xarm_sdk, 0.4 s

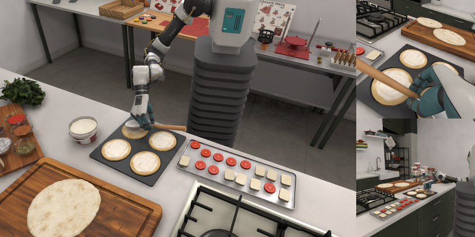R 449 -312 52, 11 40 -91, 97 -23 1, 11, tips 16 32 124, 24 58 125, 5 58 125, -10 43 56, -22 42 51. Base. Camera 1224 -161 758, -77 -4 -64, -10 99 6
arm.set_servo_cartesian([448.9, -311.5, 51.8, 179.2, -24.3, 76.7])
arm.set_gripper_position(98)
arm.move_thumb(15.8, 31.9, 124.1)
arm.move_index(23.8, 58.3, 125.2)
arm.move_middle(5.5, 57.6, 124.8)
arm.move_ring(-10.5, 42.9, 56.0)
arm.move_little(-22.1, 42.0, 50.6)
base.move(0.0, 0.0, 0.0)

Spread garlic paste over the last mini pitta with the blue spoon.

arm.set_servo_cartesian([494.4, -298.2, 51.4, 179.1, -24.4, 76.8])
arm.set_gripper_position(0)
arm.move_thumb(18.4, 55.9, 115.1)
arm.move_index(21.0, 43.4, 119.1)
arm.move_middle(5.6, 49.0, 120.8)
arm.move_ring(-10.2, 42.7, 55.8)
arm.move_little(-21.4, 41.2, 51.0)
base.move(0.0, 0.1, 0.0)
